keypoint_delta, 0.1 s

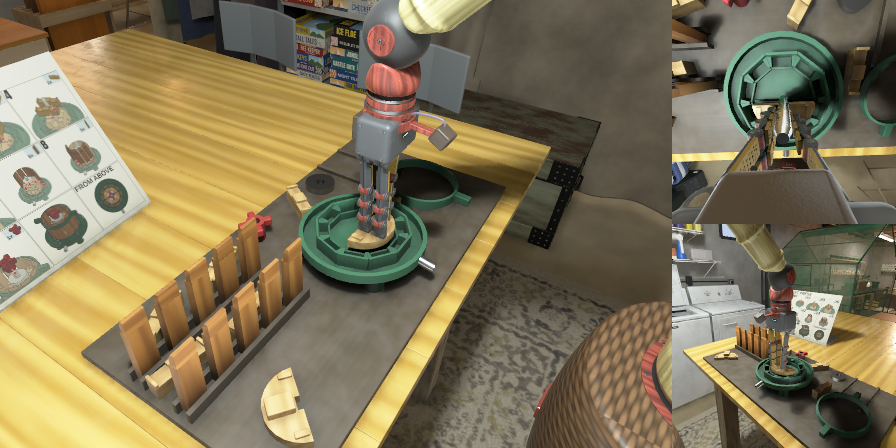R 77 456 584, 0 100 0, 54 0 84, 23. Camera 558, 1 63 78, 100 -2 0

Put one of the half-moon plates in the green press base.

R500506499505500509495500493
